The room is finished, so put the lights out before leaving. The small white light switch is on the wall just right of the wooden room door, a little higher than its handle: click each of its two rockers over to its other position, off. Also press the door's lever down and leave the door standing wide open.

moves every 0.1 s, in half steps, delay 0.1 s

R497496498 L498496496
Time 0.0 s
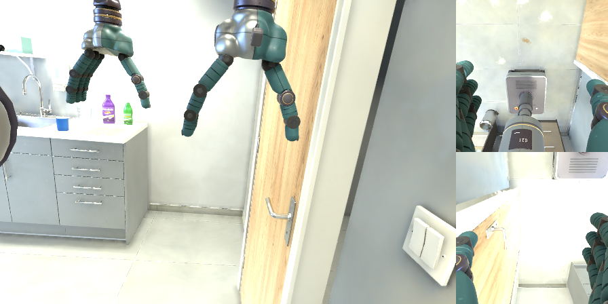C517 R509529395500600500400500498202t500381732i537616735m500616735r463616735e474400297 L400530480500600499600500502202t500620732i537383734m500383734r463383734e355428379

Rt500512505i500494503m500494503r500494503
Rt500550516i500470511m500470511r500470511
Rt500603513i500435516m500435516r500435516
R498496496t500642489i500421512m500421512r500421512
Rt500639462i500430504m500430504r500430504
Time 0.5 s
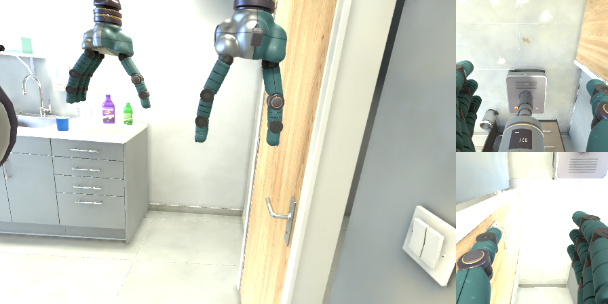C517 R509529395500600500400500498100t500445749i537574749m500574749r463574749e474400297 L400530480500600499600500502202t500620732i537383734m500383734r463383734e355428378

Ri500459499m500459499r500459499
Rt500538478i500488499m500495500r500488499
Rt500517489i500498498m500485499r500498498
Rt500509492i500485486m500461484r500485486
Rt500488499i500488459m500458458r500488459
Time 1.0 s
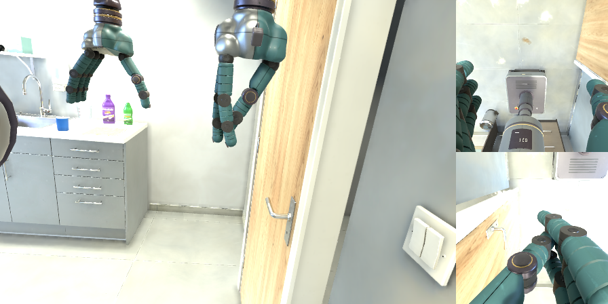C517 R509529395500600500400500498000t500530731i537521749m500550752r463521749e474400297 L400530480500600499600500502202t500620732i537383734m500383734r463383734e355428379

Rt500473500i500494434m500469430r500494434
Rt500468505i500512442m500475432r500512442
Rt500472508i500514467m500469442r500514467
Rt500490501i500507489m500486469r500507489
Rt500492500i500504496m500500492r500504496
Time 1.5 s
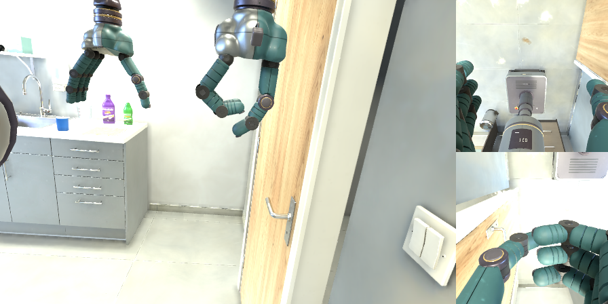C517 R509529395500600500400500498000t500504730i537515676m500519678r463515676e474400297 L400530480500600499600500502202t500620732i537383734m500383734r463383734e355428379

Rt500494502i500502498r500502498
Rm500500498
Rt500498502m500499499
Rt500500501
hold
Rm500499500
hold
Rt500501501m500499499
hold
Lt500499500i500501500m500501500r500501500
R499498494501502498500 L508500496501500498500t500494500i500506500m500506500r500506500
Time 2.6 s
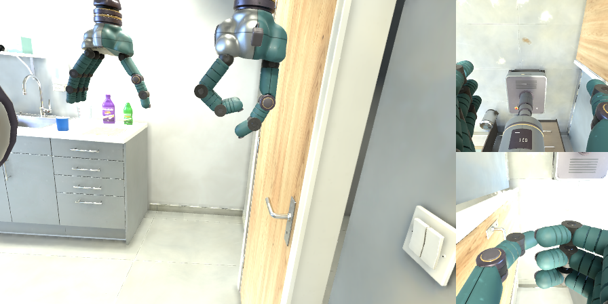C517 R509529395500600500400500498000t500499732i537518673m500518673r463518673e474400297 L400530480500600499600500502202t500620732i537383734m500383734r463383734e355428379

R502498487502506494500 L522506493499500497500t500488500i500512500m500512500r500512500
R507500478503512488500 L542514488501502496500t500489500i500512500m500512500r500512500
R512500472504516483500 L563520482500502493500t500491500i500511500m500511500r500511500
R515500464505520479500 L578524478501500491500t500493500i500511500m500511500r500511500
R520502460504522476500 L585528478502500489500t500494500i500511500m500511500r500511500
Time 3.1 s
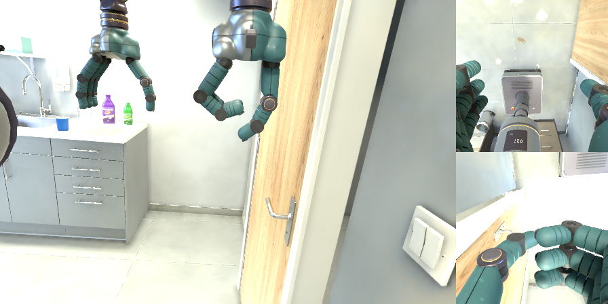C517 R512530391509600502401509508000t500500732i537518673m500518673r463518673e470399290 L412534477504600499600496501178t500606732i537399735m500399735r463399735e360430379

R521504459504522476500 L589532476501502488500t500494500i500511500m500511500r500511500
R520504460504524476500 L589532476501502488500t500493500i500511500m500511500r500511500
R522504461502524475500 L587532475501502488500t500492500i500504500m500504500r500504500
R522502461502524475500 L589534473502502487500t500491499i500504500m500504500r500504500
R523504463503522478500 L587534472502502487500t500491499
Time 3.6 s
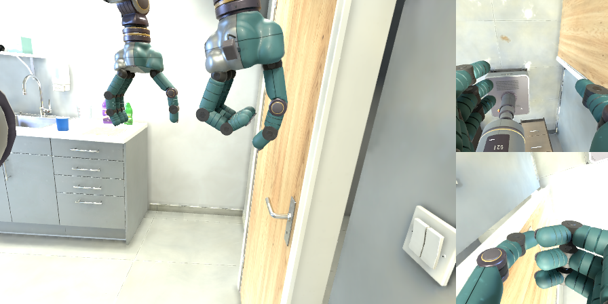C517 R518532382530595502408528528000t500500732i537518673m500518673r463518673e465398284 L434543472512599498599488500155t500597733i537414735m500414735r463414735e367433380

R524504461504522476500 L588534470501502488500t500501500
R526504462502524475500 L588532470501502488500t500495501i500506500m500506500r500506500
R526504465502524475500 L587534472502502487500t500497500i500501500m500501500r500501500
R528506466504524476500 L585534471502502487500t500493500i500502500m500502500r500502500
R528506463504524476500 L585536468502502487500t500488500i500504500m500504500r500504500
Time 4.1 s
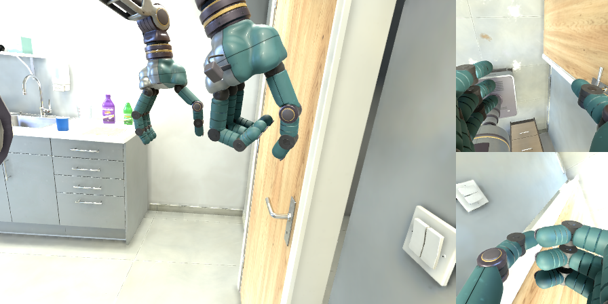C517 R527534372550586496426545549000t500500732i537518673m500518673r463518673e462397284 L459553466521598498598479498143t500589733i537418735m500418735r463418735e376438381

R530506463502524475500 L586534467502502487500t500499500i500499500m500499500r500499500e528526509
R532506464502522475500 L586536467501502488500t500502499e530532509
R533506467502522475500 L585536468501500488500e533532505
R533506467502524475500 L584538465501500488500i500498500m500498500r500498500e535532505
R535506466502526475500 L584536465502502487500t500501500e534532504
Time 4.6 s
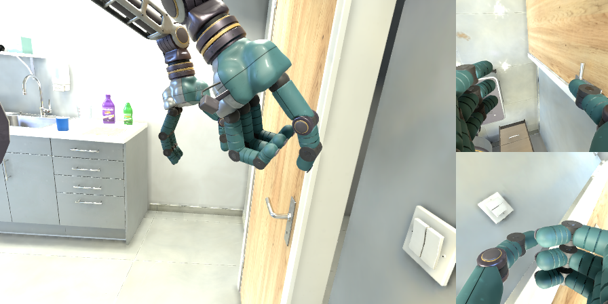C517 R537536363567573487450557565000t500500732i537518673m500518673r463518673e465397291 L484564458530595497595470497140t500586732i537417735m500417735r463417735e385446382

R537506467504524476500 L584536465502502487500e534534504
R537508467504524476500 L582538464501502488500e537540503
R537506467502524475500 L582536464501500488500e538540502
R535506470501522477500 L574536466502500489500e535540502
R532506474502518479500 L567532469502502489500e530538501
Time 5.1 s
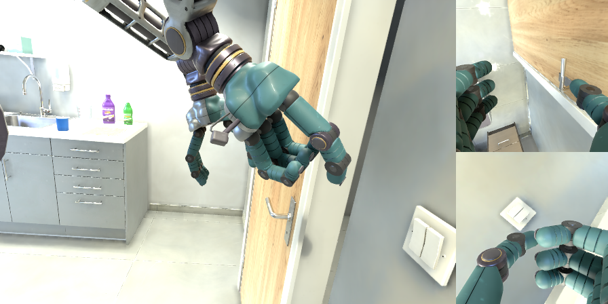C517 R548538354577558473480561577000t500500732i537518673m500518673r463518673e477401305 L507575449538592497592462496142t500587732i537416735m500416735r463416735e396455382

R523502477501514484500 L552524473501502491500
R515500481501510488500 L534514482501500491500
R506498487499506494500 L517504490
R501496496499502497500
L497494498
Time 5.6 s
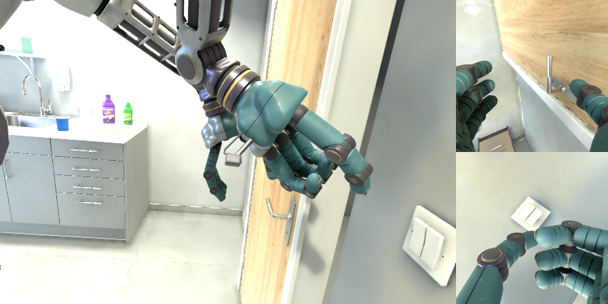C517 R555540349580549465497561579000t500500732i537518673m500518673r463518673e485406314 L521582443543590497590457495142t500587732i537416735m500416735r463416735e401461382

hold
hold
hold
R498496496
R496494495 L495492497
R495494494
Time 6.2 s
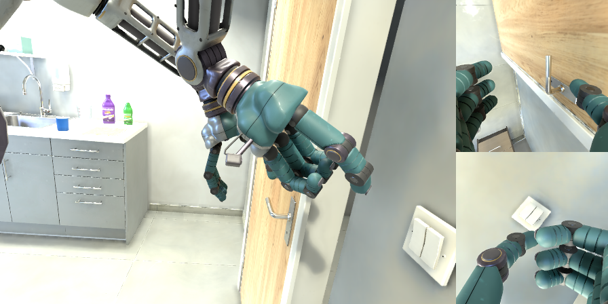C517 R555539350580549465498561579000t500500732i537518673m500518673r463518673e485406314 L521582443544590497590456495142t500587732i537416735m500416735r463416735e401460382

hold
hold
hold
R506504492 L498496496t500494500i500504500m500504500r500504500
R512512482 Lt500489500i500509500m500509500r500509500
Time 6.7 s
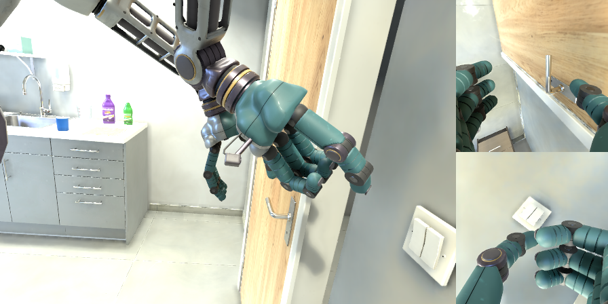C517 R554539349580549465498561579000t500500732i537518673m500518673r463518673e485405314 L521581443544590497590456495142t500587732i537416735m500416735r463416735e401460382

R521524473 Lt500488500i500511500m500511500r500511500
R529532469500500500500 Li500512500m500512500r500512500
R536536464 Lt500495500i500512500m500512500r500512500
R541532465 Lt500496500i500512500m500512500r500512500
R541524472 L497496498t500494500i500512500m500512500r500512500
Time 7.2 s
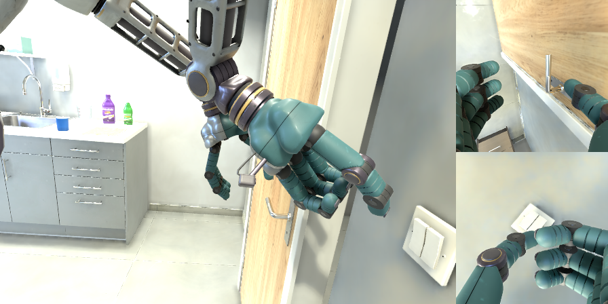C517 R562547343580548464498562579000t500500732i537518673m500518673r463518673e489408317 L521581443544590498590456495116t500575732i537431735m500431735r463431735e401460382

R535514480 Lt500492500i500512500m500512500r500512500
R528504490 Lt500489500i500512500m500512500r500512500
R525496495 Lt500488500i500505500m500505500r500505500
R520496499 Lt500488500i500505500m500505500r500505500
R517496500 Lt500488500
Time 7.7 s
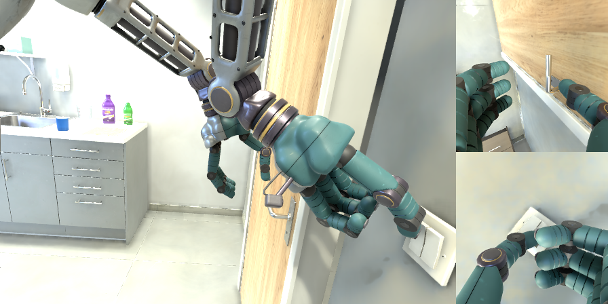C517 R572551339580549464498562579000t500500732i537518673m500518673r463518673e493410317 L521581443544590498590456495087t500564732i537448735m500448735r463448735e400460382

R519496501 Lt500497499i500504499m500504499r500504499
R515496503 Lt500499500i500501500m500501500r500501500
R501496503 Lt500499500i500501500m500501500r500501500
R486496500t500498502 Lt500491499i500504500m500504500r500504500
R471498485 Lt500498500i500501500m500501500r500501500
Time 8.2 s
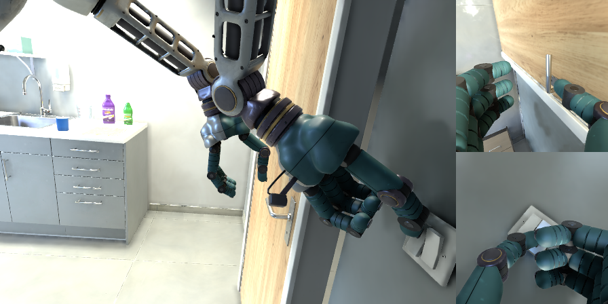C517 R573551339579549464498561579000t500501732i537518673m500518673r463518673e493410317 L521581443544590497590456495077t500556732i537451735m500451735r463451735e401460382

R469494471t500499500 Lt500498500
R485494465t500501499 Li500498500m500498500r500498500
R505496467 L495494497
R519498479
R523498491
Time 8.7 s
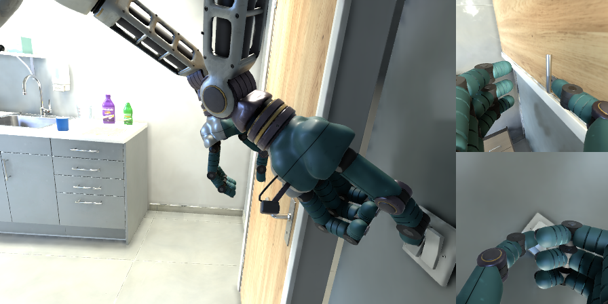C517 R570551333580548465498561579000t500500732i537518673m500518673r463518673e491409314 L520581443544590498590456495072t500552732i537451735m500451735r463451735e400459382

R520496499
R516494501
R516494501t500498501 L508502496500498500500
R515494503t500498502 L524512493500496500500
R501490503507500500500t500497503 L542526488500492500500
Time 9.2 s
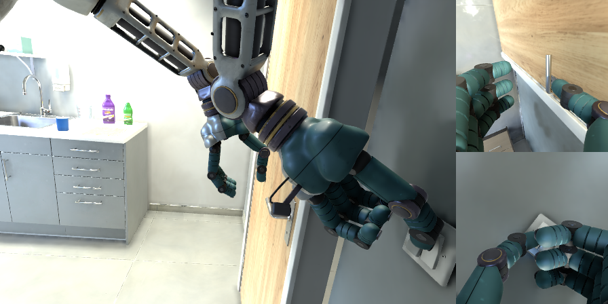C517 R573551332579549464498562579000t500502730i537518673m500518673r463518673e491409314 L521581443544590498590456495072t500552732i537451735m500451735r463451735e401461382

R483484503513502502500t500496503 L552534487502490501500
R463468497520504506500t500496503 L549544485503490499500
R447452493525504510500t500498501 L541550487502492497500
R444434493527504511500t500500499 L522550489502496497500
R453426494524506511500t500501499e389464414 L511546495
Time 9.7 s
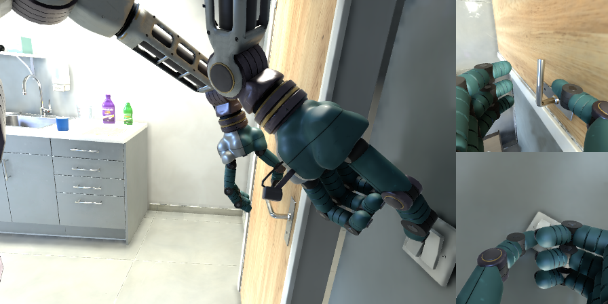C517 R565545332575559470497548587000t500499733i537518673m500518673r463518673e472399297 L535595440543590500590457502072t500552732i537451735m500451735r463451735e414474378

R465420495521506512500 L507548497
R473414496519506511500 L503552499502498497500
R479412495519506508500 L498554499
R482416495516506508500 L498550499
R486430495513504506500 L497546498
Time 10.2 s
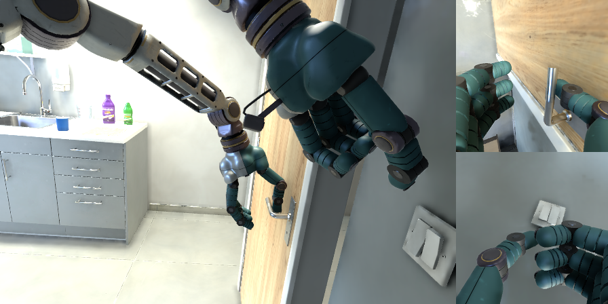C517 R557526332569569479496532595000t500500732i537518673m500518673r463518673e447395278 L536608440543590500590457502072t500552732i537451735m500451735r463451735e417482379

R491450496508502503500 L496536499
R493470495503502502500 L496524499
R497486498
hold
hold
